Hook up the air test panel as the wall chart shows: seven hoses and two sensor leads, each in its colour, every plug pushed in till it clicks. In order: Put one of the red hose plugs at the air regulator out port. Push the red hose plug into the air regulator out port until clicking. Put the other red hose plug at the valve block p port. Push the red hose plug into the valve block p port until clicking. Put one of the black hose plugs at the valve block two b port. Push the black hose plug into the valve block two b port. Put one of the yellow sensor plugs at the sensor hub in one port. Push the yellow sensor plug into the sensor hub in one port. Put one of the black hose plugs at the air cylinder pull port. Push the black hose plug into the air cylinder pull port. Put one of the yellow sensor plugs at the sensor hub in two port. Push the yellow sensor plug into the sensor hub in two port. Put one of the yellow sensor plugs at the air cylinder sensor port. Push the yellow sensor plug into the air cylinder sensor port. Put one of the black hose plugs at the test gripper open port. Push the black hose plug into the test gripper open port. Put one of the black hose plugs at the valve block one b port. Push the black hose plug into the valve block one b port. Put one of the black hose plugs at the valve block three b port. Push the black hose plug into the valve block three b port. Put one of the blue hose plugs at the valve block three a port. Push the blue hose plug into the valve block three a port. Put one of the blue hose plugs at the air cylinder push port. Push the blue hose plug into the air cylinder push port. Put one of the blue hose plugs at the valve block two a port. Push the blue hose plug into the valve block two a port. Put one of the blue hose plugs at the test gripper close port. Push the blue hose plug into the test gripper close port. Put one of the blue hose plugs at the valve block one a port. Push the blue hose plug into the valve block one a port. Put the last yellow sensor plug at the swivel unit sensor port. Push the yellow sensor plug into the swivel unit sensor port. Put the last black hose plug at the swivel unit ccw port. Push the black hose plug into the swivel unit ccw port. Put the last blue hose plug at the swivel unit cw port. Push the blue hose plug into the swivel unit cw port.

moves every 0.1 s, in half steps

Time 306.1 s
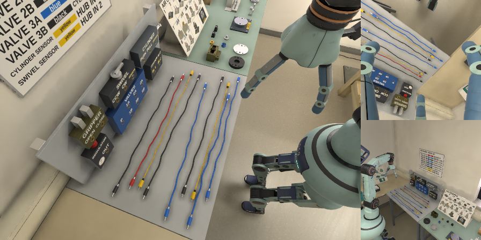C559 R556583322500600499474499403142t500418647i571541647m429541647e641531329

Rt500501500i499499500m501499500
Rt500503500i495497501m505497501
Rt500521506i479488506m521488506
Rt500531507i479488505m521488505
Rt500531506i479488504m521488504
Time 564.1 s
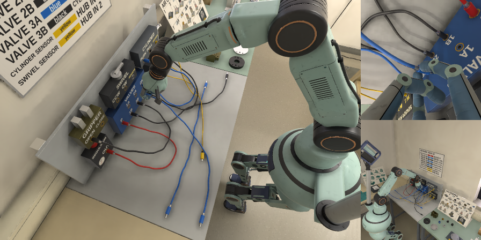C559 R469667380470595511411468532018t500528601i510501642m487501643e559564347

R474532510
R490520504
hold
hold
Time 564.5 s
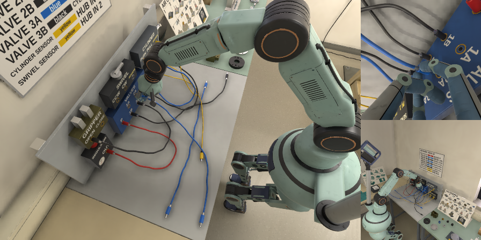C559 R466671381470595511411468532018t500528602i510501642m487501643e556568348

hold
hold
R499498501
R494498500
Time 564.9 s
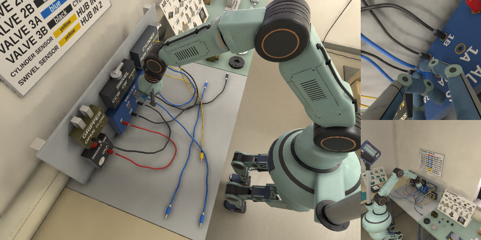C559 R466671381469595511411468532018t500528601i510501642m487501643e556568348

R490498498
R490498498
R493500501
R493500504
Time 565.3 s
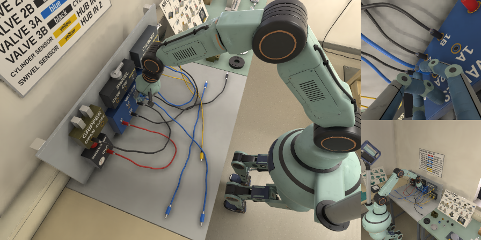C559 R464671381469595511411468532018t500528601i510501642m487501643e555569348

R490500504
R490500504
R490500504
R488500505500500503500
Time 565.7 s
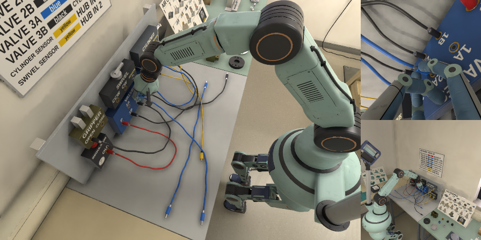C559 R462671381470595511411468532018t500528601i509499642m487497643e553571349

R488500505503500506500
R488500505504500510500
R490500504504500510500
R496498504504500510500
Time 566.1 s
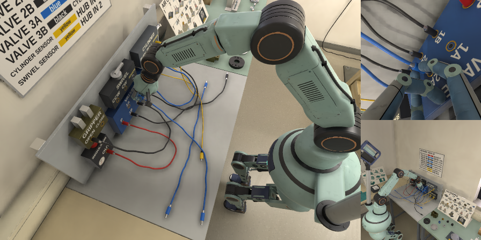C559 R461671381464593513413462531018t500528601i509499642m488495642e554570348

R503500500504500510500
R506500500
hold
hold
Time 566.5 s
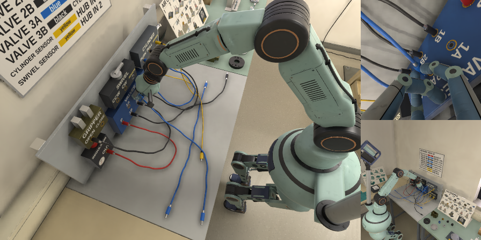C559 R461671382461591514414459531017t500528602i507504642m487496642e555568348

hold
hold
Rt500500499i492498495m510502495
Ri508505499m492505499
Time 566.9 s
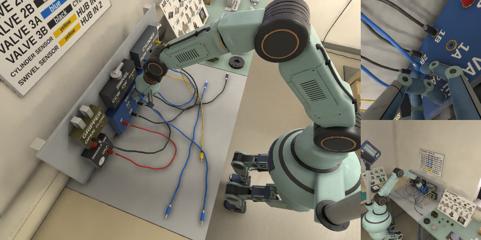C559 R461671382461591514414459531017t500528601i507504642m487496642e555568348

hold
Rt500500501i509504499m491505499
Rt500500502i510505503m494507502
Ri505502505m500507504
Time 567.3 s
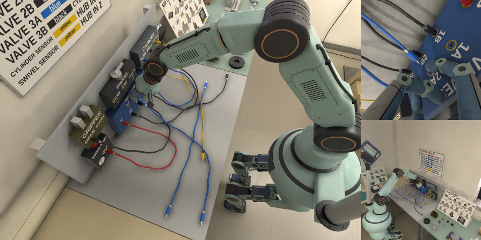C559 R461671382461591514414459531031t500528602i517510642m478503642e555568348

Ri500500504m504506504
Ri498499503m504504503
Rm503502502
Rm502501501
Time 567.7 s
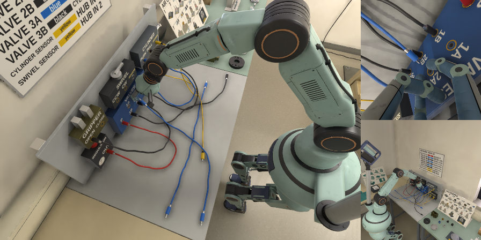C559 R461671382461591514414459531029t500528602i517509646m482509646e555568348

hold
hold
hold
R513504496
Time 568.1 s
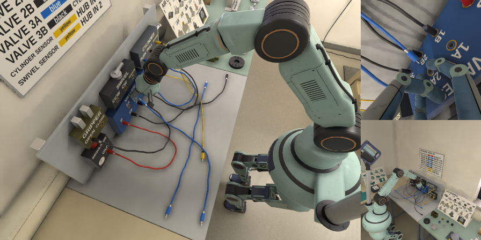C559 R462671382461591514414459531028t500528603i517509646m483509646e555568348

R526506495
R526504495
R517504495
Ri500500501
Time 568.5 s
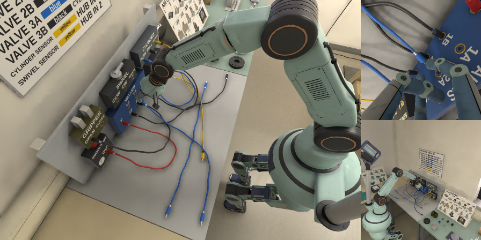C559 R466672381461591514414459531028t500528602i517509646m483509646e558566347

R503502500
hold
hold
Ri492496500m509496501
Ri489494499m510495500
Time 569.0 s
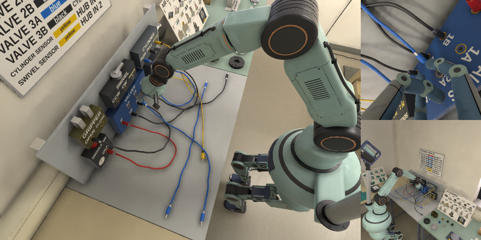C559 R466672381461591514414459531027t500528602i516509647m484509647e558566347

Ri490494498m510495499
hold
Rm503498499
hold
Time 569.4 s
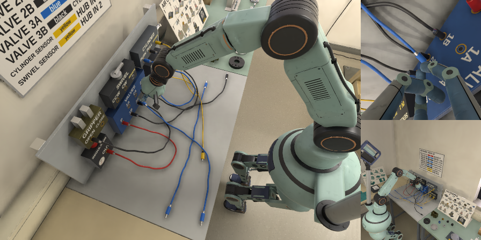C559 R466672381461591514414459531013t500528603i507503646m493504646e558566347

hold
Rt500500498
hold
Rt500500499
Rt500500501
hold
Rt500500501i509506500m491506500
hold
Ri510507501m490506501
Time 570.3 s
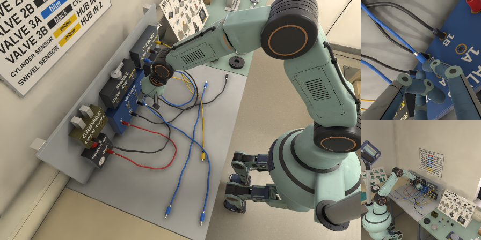C559 R466672381461591514414459531021t500528602i512507646m488507646e558566347

Rt500500499i506504501
Rt500500498
Rt500500499
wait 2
Rt500500501
Rt500500502
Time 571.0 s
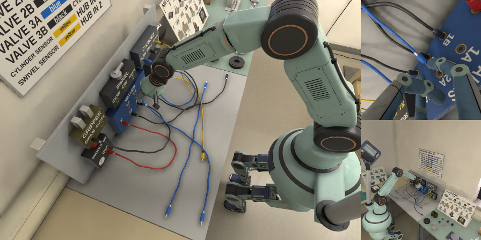C559 R466672381461591514414459531031t500528602i518511647m482510647e558566347

hold
hold
R512488495500500497500
R526478490497500494500
R537468487496500490500
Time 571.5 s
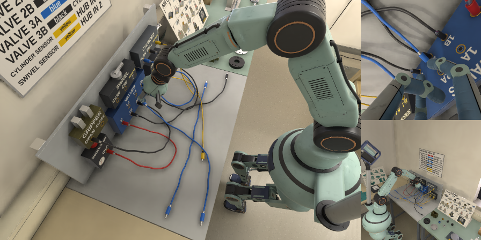C559 R470669379464592513413461531031t500528603i518511647m482510647e560563347

R542466486496500490500
R534470487496500490500
R524480491
R513490496499500496500
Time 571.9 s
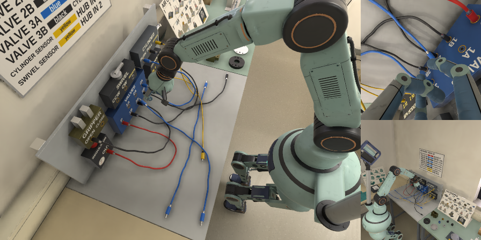C559 R477664377469594511411467532031t500528603i518511647m482510647e566559345

hold
hold
hold
R494506500501506504500
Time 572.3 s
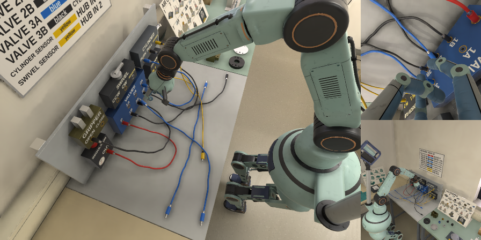C559 R477663377469595511411467533031t500528603i518511647m482510647e566558344

R487512501503512509500
R482518501507516513500
R479522501509520516500
R477524502511524517500
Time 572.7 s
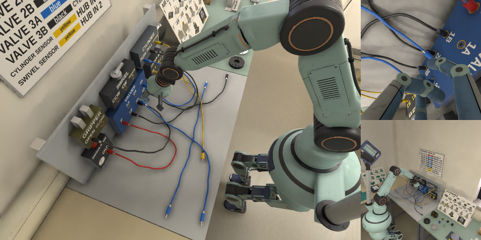C559 R473667377463590521420457542031t500528603i518511647m482510647e564559344

R476524501509526519500
R477522499511522517500
R479520498509520516500
R483514499508516512500
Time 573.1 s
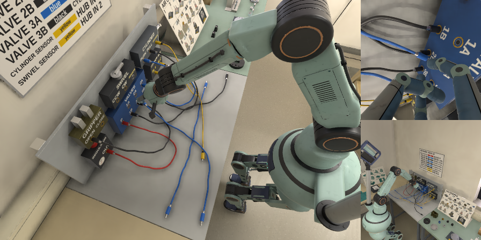C559 R468672378457584533433445551031t500528603i518511647m482510647e560562342

R487508501504510507500
R493504501503506503500
R499502501501502501500
hold
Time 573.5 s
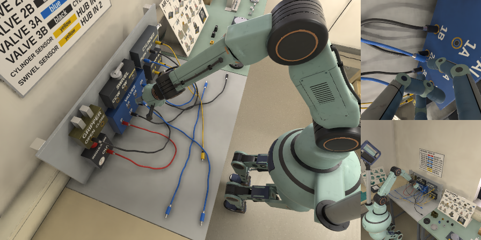C559 R467673378456582536436443552031t500528603i518511647m482510647e558564341

hold
R501514501
R499530501500502500500
R496536504
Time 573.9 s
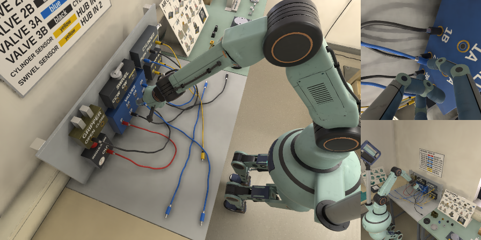C559 R467677378456582536437443552031t500528603i518511647m482510647e557565341

R493536507
R493528507
R496522504
R497514503
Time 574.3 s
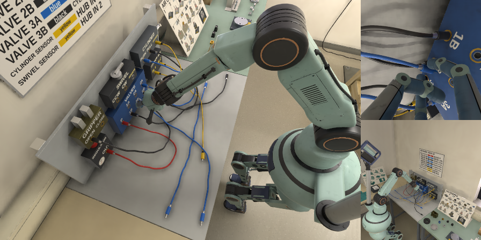C559 R466683379456582536437443552031t500528603i518511647m482510647e553569343

R499510501
hold
hold
hold
Ri492495500m508495500
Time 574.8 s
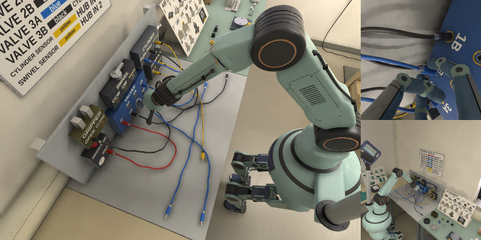C559 R465684379456582536437443552030t500528603i518510647m482510647e552570343

Ri482490490m518490490
Ri482490490m518490490
Ri482491489m518491489
Ri481495488m520495488
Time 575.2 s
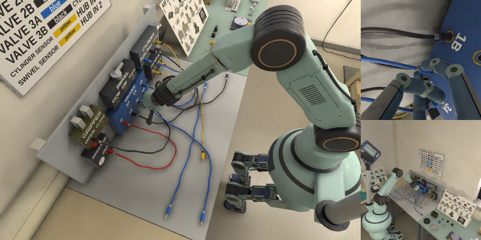C559 R465683379456582536437443552019t500528603i511501643m488501644e552570343

Ri479498488m521498488
Ri480499489
Rt500500498
hold
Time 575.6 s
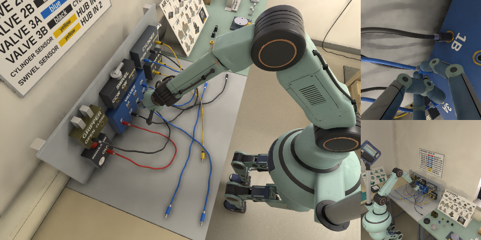C559 R465683379456582536437443552018t500528602i511501643m488501644e552570343

hold
hold
R503490500499496499500
R506480500496494496500
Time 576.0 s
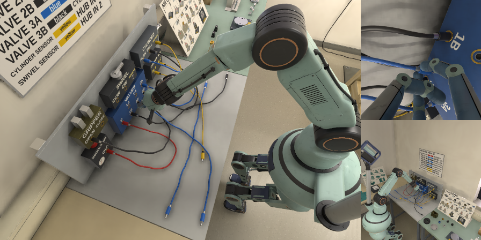C559 R466682379456583535435444552018t500528601i511501643m488501644e553569343

R507476502495488491500
R507476502492480486500
R504474504489476483500
R503472506488472481500
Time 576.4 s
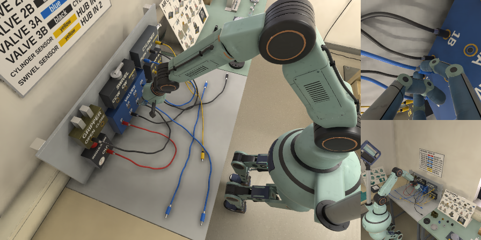C559 R467677380461589524423454545018t500528601i511501643m488501644e556567345

R500472506488472481500
R497474506489476483500
R496480504493482487500
R494486503496486490500
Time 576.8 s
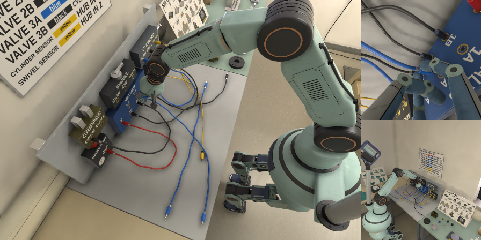C559 R467672380468594512412466534018t500528601i511501643m488501644e556567348

R496492501
R497496503499498499500
hold
R500500500
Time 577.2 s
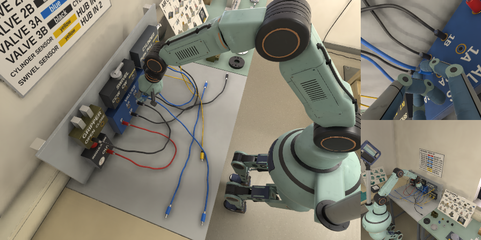C559 R466671381470595511411468532018t500528601i511501643m488501644e556568348

hold
hold
hold
R497500500
R493500501
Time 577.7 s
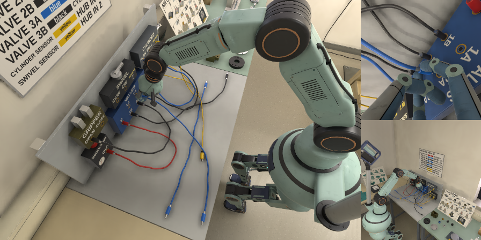C559 R466671381470595511411468532018t500528601i511501643m488501644e556568348

R491500503
R490500504
R490502504
R490502504
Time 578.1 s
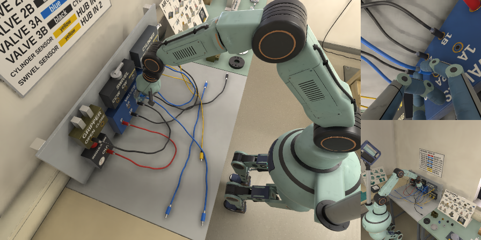C559 R464671381470595511411468532018t500528601i511501643m488501644e554570349

R490500504
R490500504
R490500504501500504500
R490500504504500507500
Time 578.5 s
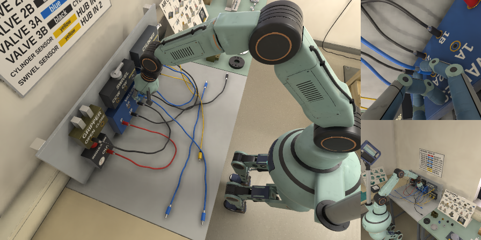C559 R462671382469594511411467532018t500528601i511500642m488500644e553571349

R491500503505500509500
R493500501504500510500
R500500500503500509500
R504500499503500509500
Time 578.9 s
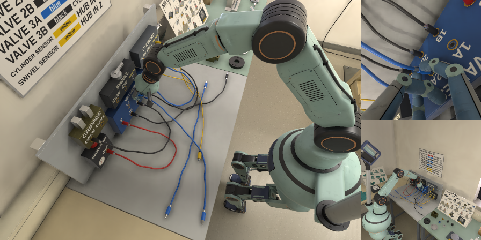C559 R461671382463592513414461531018t500528601i511500642m488500643e555569348

R506502497
hold
hold
hold
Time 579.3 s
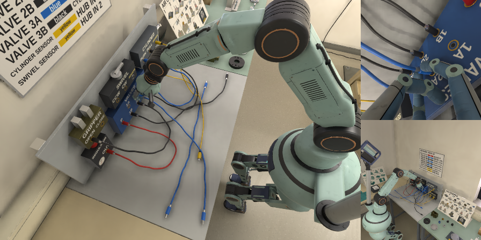C559 R462671382461591514414458531018t500528601i511502642m488501644e556568348

Rt500500499i493500496m509500495
Ri508505499m492505499
Ri508505499m492505499
Rt500500501i508505498m491505498
Rt500500502i507505501m494504501
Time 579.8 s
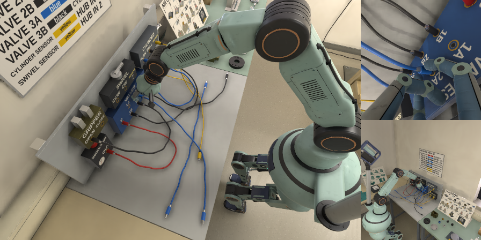C559 R462671382461591514414458531029t500528600i518506641m481506642e556568348

Rt500500502i501503504m500503503
Ri497501503m504502503
Ri496500503m505501503
Ri497500502
